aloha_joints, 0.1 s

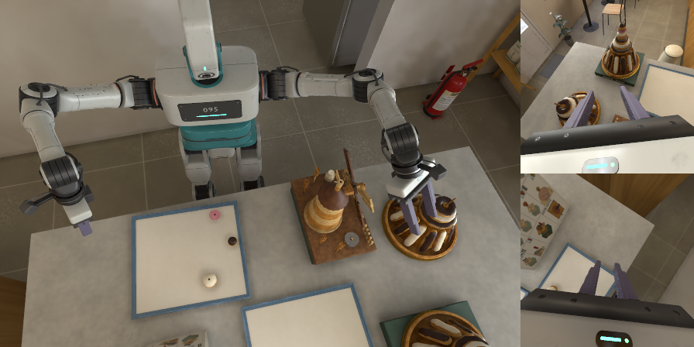R joints 141 43 -122 80 -72 101 87, 503 -364 314, 13 -22 -97, -87 -50 0, 32. L joints 135 53 -111 66 -101 85 42, 602 544 388, 53 38 -76, 58 -81 0, 62. Torso joints 372. Base. Camera 833 80 1204, -45 6 -89, 10 99 2
[2.351, 0.933, -1.937, 1.147, -1.771, 1.486, 0.728, 0.49, 2.454, 0.749, -2.136, 1.403, -1.253, 1.764, 1.527, 0.25, 0.372, 0.000, 0.000, 0.000]

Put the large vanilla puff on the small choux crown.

[2.328, 0.826, -1.904, 1.137, -1.738, 1.502, 0.776, 0.49, 2.454, 0.749, -2.136, 1.402, -1.252, 1.765, 1.526, 0.25, 0.372, 0.000, 0.000, 0.000]
